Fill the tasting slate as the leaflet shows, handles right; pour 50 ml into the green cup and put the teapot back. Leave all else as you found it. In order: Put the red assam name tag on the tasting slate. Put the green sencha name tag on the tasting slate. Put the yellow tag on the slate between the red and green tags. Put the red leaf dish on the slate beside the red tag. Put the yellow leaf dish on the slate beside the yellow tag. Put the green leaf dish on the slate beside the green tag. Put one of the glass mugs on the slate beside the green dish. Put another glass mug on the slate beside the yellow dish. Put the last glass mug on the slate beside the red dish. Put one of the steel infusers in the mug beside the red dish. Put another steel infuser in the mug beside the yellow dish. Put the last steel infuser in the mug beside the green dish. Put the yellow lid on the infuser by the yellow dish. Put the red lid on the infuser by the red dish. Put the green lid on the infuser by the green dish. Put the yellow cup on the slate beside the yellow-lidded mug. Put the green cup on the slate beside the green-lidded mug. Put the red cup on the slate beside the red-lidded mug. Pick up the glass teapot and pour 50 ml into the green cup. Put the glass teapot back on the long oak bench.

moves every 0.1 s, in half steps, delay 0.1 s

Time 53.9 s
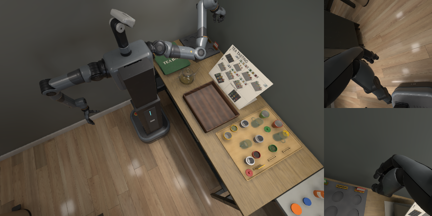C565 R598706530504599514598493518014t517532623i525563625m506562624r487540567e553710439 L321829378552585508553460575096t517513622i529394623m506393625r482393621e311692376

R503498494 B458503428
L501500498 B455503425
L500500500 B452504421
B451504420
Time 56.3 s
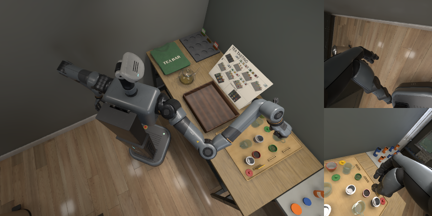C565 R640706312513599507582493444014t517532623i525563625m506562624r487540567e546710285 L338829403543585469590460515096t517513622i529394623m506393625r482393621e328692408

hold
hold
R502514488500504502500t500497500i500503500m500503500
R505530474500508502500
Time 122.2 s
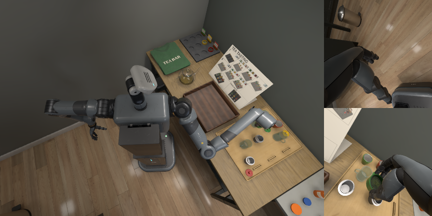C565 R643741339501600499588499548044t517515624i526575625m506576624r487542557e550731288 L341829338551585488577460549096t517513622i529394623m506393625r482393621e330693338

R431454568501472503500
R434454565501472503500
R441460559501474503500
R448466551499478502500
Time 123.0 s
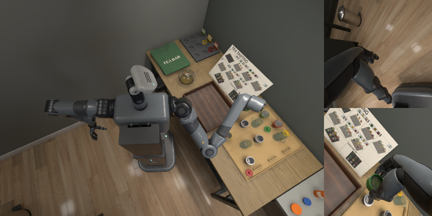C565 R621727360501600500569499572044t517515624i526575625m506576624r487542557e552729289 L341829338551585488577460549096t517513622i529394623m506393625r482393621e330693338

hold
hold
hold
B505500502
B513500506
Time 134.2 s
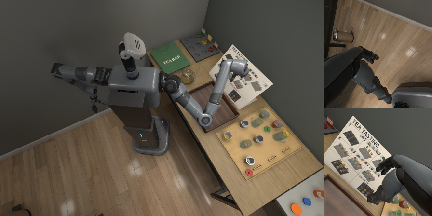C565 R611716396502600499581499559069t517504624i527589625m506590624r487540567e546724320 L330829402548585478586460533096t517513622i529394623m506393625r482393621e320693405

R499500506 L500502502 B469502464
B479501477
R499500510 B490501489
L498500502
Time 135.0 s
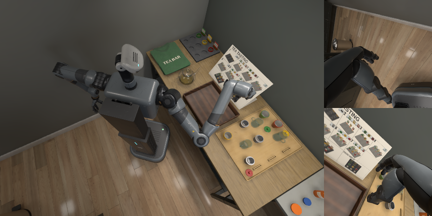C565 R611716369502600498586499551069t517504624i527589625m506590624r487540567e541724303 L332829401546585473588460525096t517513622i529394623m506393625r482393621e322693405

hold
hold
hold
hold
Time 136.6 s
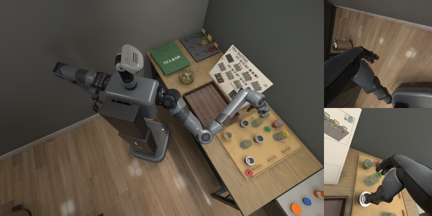C565 R644740354500600499600500496069t517504624i527589625m506590624r487540567e548724310 L332829401546585473588460525096t517513622i529394623m506393625r482393621e322693405

R570552473500534498500
R564552474500530498500
R547554481500522498500
R527554488500514498500
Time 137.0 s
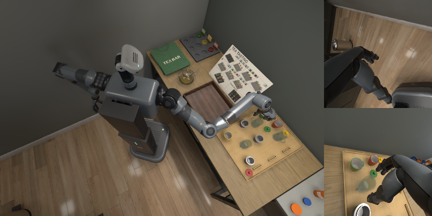C565 R659751349499600500596501473069t517504624i527589625m506590624r487540567e554723319 L332829401546585473588460525096t517513622i529394623m506393625r482393621e322693405

R513544493500508498500
R504534498
R500518500
hold
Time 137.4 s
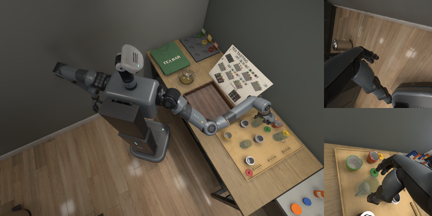C565 R661760348500600500595501468069t517504624i527589625m506590624r487540567e554725321 L332829401546585473588460525096t517513622i529394623m506393625r482393621e322693405

R500502500
hold
R500502500
R500514500e498498496
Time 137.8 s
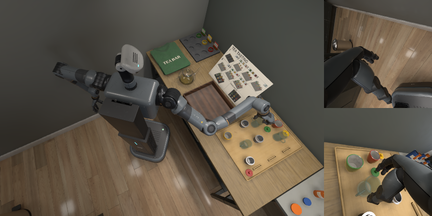C565 R661760348500600500595500468069t517504624i527589625m506590624r487540567e554725321 L332829401546585473588460525096t517513622i529394623m506393625r482393621e322693405

R500528500
R500532498
R500530500
R500518500
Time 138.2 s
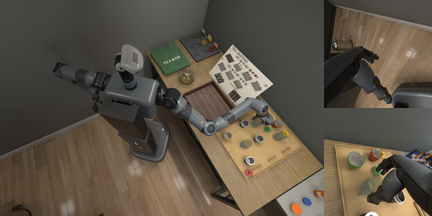C565 R661766348500600500595500468069t517504624i527589625m506590624r487540567e553727321 L332829401546585473588460525096t517513622i529394623m506393625r482393621e322693405

R500506500
hold
hold
Rt500503500i500496500m500495500
hold
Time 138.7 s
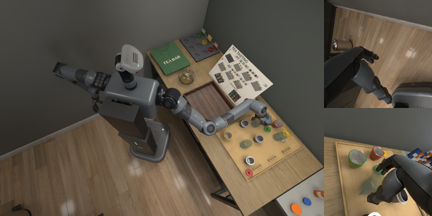C565 R661767348500600500595500468069t517504624i527589625m506590624r487540567e553727321 L332829401546585473588460525096t517513622i529394623m506393625r482393621e322693405

Rt500504500i500495500m500495500
Rt500503500i500495500m500495500
Rt500503500i500495500m500495500
Rt500503500i500495500m500495500
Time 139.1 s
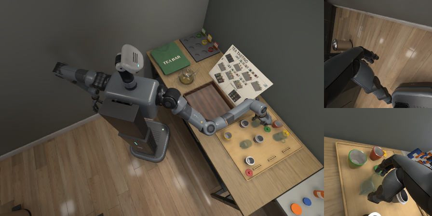C565 R661767348500600500595500468058t517508624i527583625m506583624r487540567e553727321 L332829401546585473588460525096t517513622i529394623m506393625r482393621e322693405

Rt500504500i500495500m500495500
Ri500495500m500495500
Rt500499500i500495500m500500501
Rt500505500i500498500m500499500r500500499
Rt501512499i500496499m500496499r500500497
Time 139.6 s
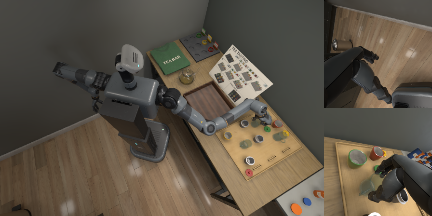C565 R661767348500600500595500468051t517510624i526577625m506578625r487540566e553727321 L332829401546585473588460525096t517513622i529394623m506393625r482393621e322693405

Rt501518498i500494499m500493498
Rt501516498r500500497
Rt501517498i499490499m500490498r500500497
Rr500500497
Rr500500497
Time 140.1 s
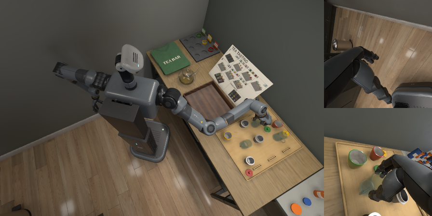C565 R661767348500600500595500468048t517512624i526577625m506578625r487540562e553727321 L332829401546585473588460525096t517513622i529394623m506393625r482393621e322693405

Rm500491498r500500497
R500490500
R500474500r500501498
R496452502498496500500
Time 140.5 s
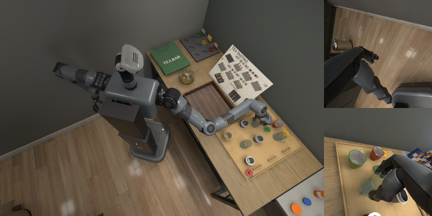C565 R662766348500600500595500468048t517512624i526577625m506577625r487540559e554726321 L332829401546585473588460525096t517513622i529394623m506393625r482393621e322693405

R489434507498490500500
R477430512500482500500r500501499
R465440516500472500500
R457454519500466502500
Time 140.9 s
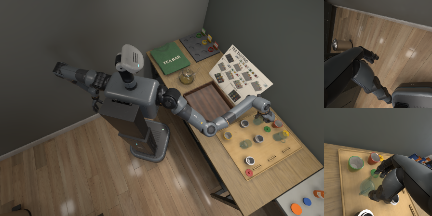C565 R658753350501600500598499478048t517512624i526577625m506577625r487542557e552724316 L332829401546585473588460525096t517513622i529394623m506393625r482393621e322693405

R454462521500464502500
R454466521500464502500e478494466
R454468521502462502500
R454466523502462502500
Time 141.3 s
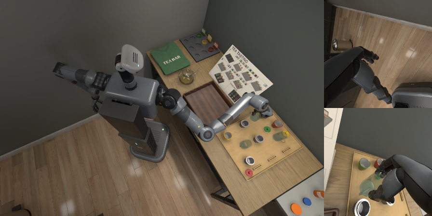C565 R648745354501600499600499505048t517512624i526577625m506577625r487542557e547723309 L332829401546585473588460525096t517513622i529394623m506393625r482393621e322693405

R454466521500464502500
R454466521500464502500
R454466521500462502500
R454466523502462502500
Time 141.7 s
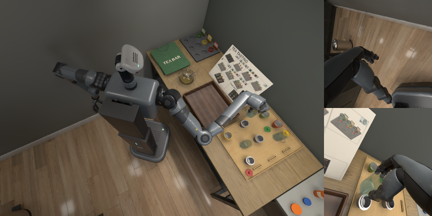C565 R638738358501600499595500531048t517512624i526577625m506577625r487542557e544723305 L332829401546585473588460525096t517513622i529394623m506393625r482393621e322693405

R454466523502464502500
R454466521500464502500
R456466521500462500500
R456466521500462502500
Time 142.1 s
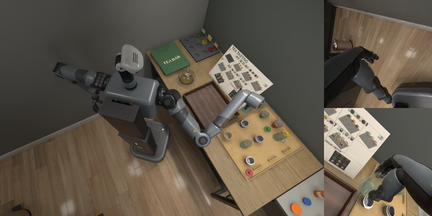C565 R628730363501600499583500556048t517512624i526577625m506577625r487542557e542722303 L332829401546585473588460525096t517513622i529394623m506393625r482393621e322693405

R454466523500464502500
R454464523500464502500e502488494
R454464521502462502500
R456466521502464502500
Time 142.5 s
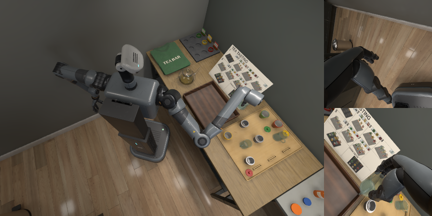C565 R619723367502600498564500577048t517512624i526577625m506577625r487542557e542720302 L332829401546585473588460525096t517513622i529394623m506393625r482393621e322693405

R463472519500470502500
R471476516500476502500
R479484511500482502500
R488490505500490500500
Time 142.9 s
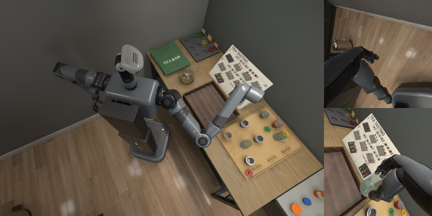C565 R611717371502600499547500588048t517512624i526577625m506577625r487542557e544719302 L332829401546585473588460525096t517513622i529394623m506393625r482393621e322693405

hold
hold
hold
B502500503
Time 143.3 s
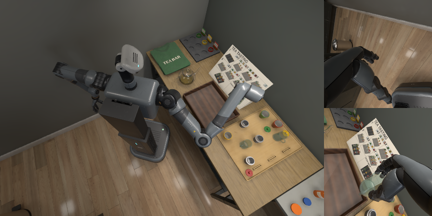C565 R610716371502600499544500590048t517512624i526577625m506577625r487542557e544719302 L332829401546585473588460525096t517513622i529394623m506393625r482393621e322693405

B507500511
B515500522
R499500508500498500500 B524501532
L500502502 B533501538
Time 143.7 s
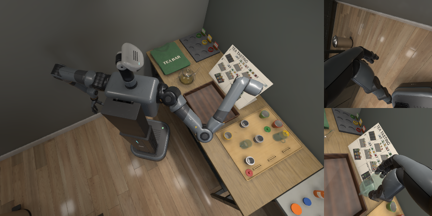C565 R609716390502600500537499593048t517512624i526577625m506577625r487542557e548719317 L329829398548585477586460532096t517513622i529394623m506393625r482393621e319693401

B539501543
L500500502 B544501551
R500498502 B549501561
B553502568
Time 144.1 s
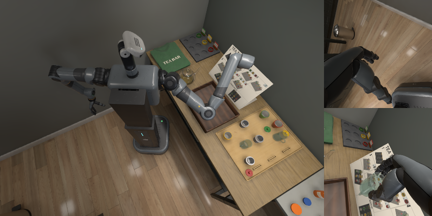C565 R602717438502600500520500598048t517512624i526577625m506577625r487542557e555719355 L326829397551585485580460546096t517513622i529394623m506393625r482393621e315692399

R496498505 B554502573
B554502576
R497498501 L498502499 B554502574
B552502573
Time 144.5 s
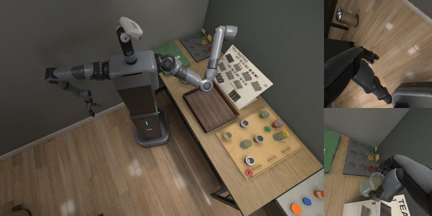C565 R581717496502600500497500600048t517512624i526577625m506577625r487542557e554719404 L321829394553585497567460563096t517513622i529394623m506393625r482393621e310692393

B548502569
B544502564
B538501555
R501498496 B531501545
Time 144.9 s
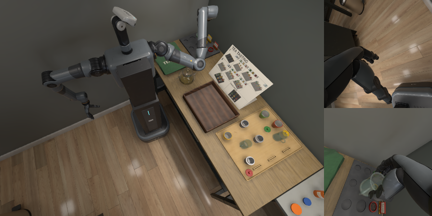C565 R553717540502600500478500598048t517512624i526577625m506577625r487542557e545719444 L317829390553585507554460574096t517513622i529394623m506393625r482393621e307693386

B524500534
R504498493 L501498499 B516500523
R504498493 B507500511
R504498493 L500500500
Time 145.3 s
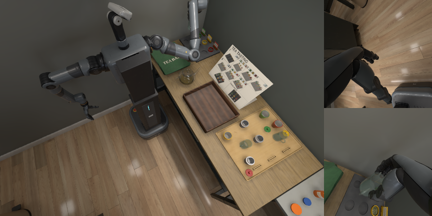C565 R541716554502600500472500596048t517512624i526577625m506577625r487542557e539719458 L316829389552585511549460578096t517513622i529394623m506393625r482393621e306692384

hold
R503500497
hold
hold
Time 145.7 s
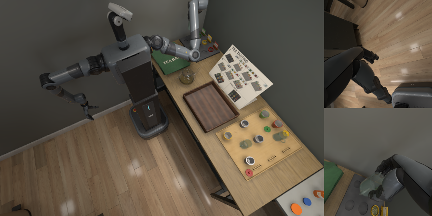C565 R542716553502600501472500596048t517512624i526577625m506577625r487542557e539719458 L316829388552585511549460578096t517513622i529394623m506393625r482393621e306693384

hold
hold
hold
hold
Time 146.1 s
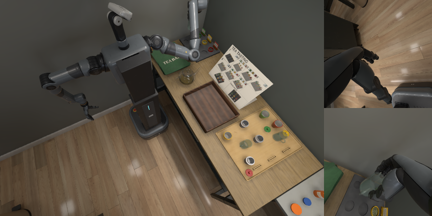C565 R542716554502600501471500596048t517512624i526577625m506577625r487542557e539719458 L316829388552585511549460578096t517513622i529394623m506393625r482393621e306693384

R504510507500494500500
R508522514500488500500
R513538523500480500500
R518550530500474500500
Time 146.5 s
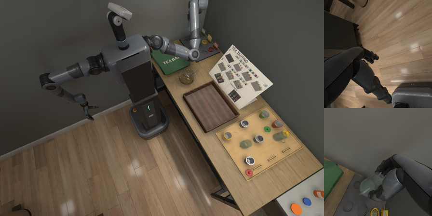C565 R543721557502600501463500593048t517512624i526577625m506577625r487542557e539720460 L316829388552585511549460578096t517513622i529394623m506393625r482393621e306693384

R520558536500468500500
R523564539500464500500
R524566540501464501500
R524566540501464501500
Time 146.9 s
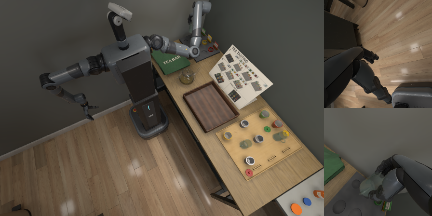C565 R548735565501600501441500581048t517512624i526577625m506577625r487542557e539720468 L316829388552585511549460578096t517513622i529394623m506393625r482393621e306693384

R523566542500464500500
R522566540500464500500
R522564537500466500500
R520560533500470500500
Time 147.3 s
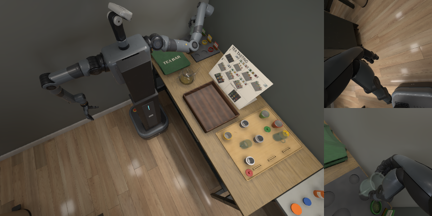C565 R553749574500600501422500563048t517512624i526577625m506577625r487542557e538717482 L316829388552585511549460578096t517513622i529394623m506393625r482393621e306693384

R514554523501480499500
R508550512501488499500
R503544503
R500534500
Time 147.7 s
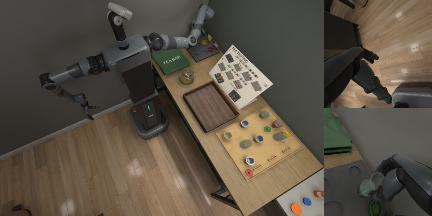C565 R555760578500600502416499554048t517512624i526577625m506577625r487542557e535717490 L316829388552585511549460578096t517513622i529394623m506393625r482393621e306693384

R500520500
hold
hold
hold
Rt500517498r500501499
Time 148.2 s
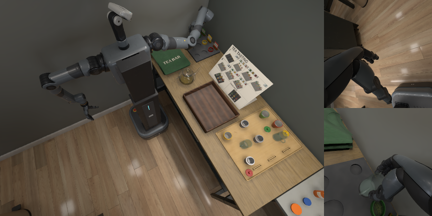C565 R555763578501600502416500554048t517512624i526577625m506577625r487542557e535718490 L316829388552585511549460578096t517513622i529394623m506393625r482393621e306693384

R500500500
R500506500500498500500
R500514503
R500518503
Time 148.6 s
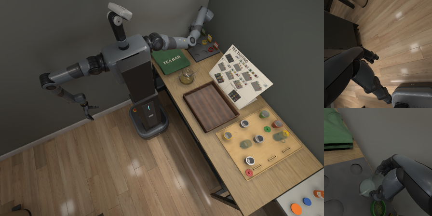C565 R555764578501600502415500553048t516512624i526577625m506577625r486543556e534719490 L316829388552585511549460578096t517513622i529394623m506393625r482393621e306693384

R500518500
R500510500
hold
hold
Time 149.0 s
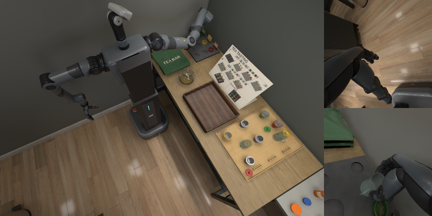C565 R555766578501600502415500553048t516512624i526577625m506577625r486543556e534719491 L316829388552585511549460578096t517513622i529394623m506393625r482393621e306693384

hold
Rt501509499i500495499m500496499
Rt500501500i500500501m500499500
Rt500499500i500501500m500501500
Rt500499500i500502500m500502500
Rt500499500i500502500m500502500
R500498500t500498500i500503500m500503500
R500484500t500492500i501509500m500509500r500498504
R500466500t501493500i501510500m500509500r500497506
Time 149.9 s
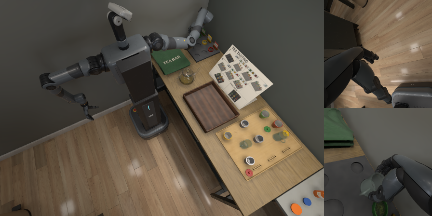C565 R555766578501600502415500553056t516508624i527581625m506581625r486543556e534719491 L316829388552585511549460578096t517513622i529394623m506393625r482393621e306693384

R499446496500502500500t501497500r500498508e512482486
R496436487500506500500e516482468
R488446464501518501500r500500504e520504437
R483466442500528500500
